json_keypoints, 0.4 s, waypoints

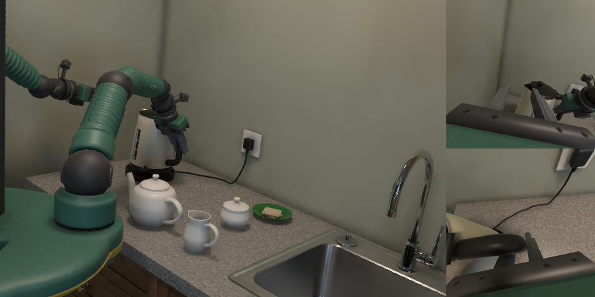R 763 -309 1046, 45 -29 -85, -49 -87 4, 23. L 748 -39 1204, 82 -54 -17, -55 -83 0, 47. Base. Camera -1015 -532 1589, 96 4 -28, 8 -99 12
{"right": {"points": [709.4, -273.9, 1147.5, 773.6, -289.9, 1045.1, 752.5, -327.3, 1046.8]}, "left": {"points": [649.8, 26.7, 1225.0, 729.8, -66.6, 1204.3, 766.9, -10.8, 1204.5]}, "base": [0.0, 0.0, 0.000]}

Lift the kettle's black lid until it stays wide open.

{"right": {"points": [709.5, -274.2, 1140.7, 768.3, -297.3, 1038.2, 758.5, -314.7, 1038.5]}, "left": {"points": [662.1, -16.9, 1204.3, 741.2, -111.9, 1188.9, 779.2, -56.7, 1189.1]}}
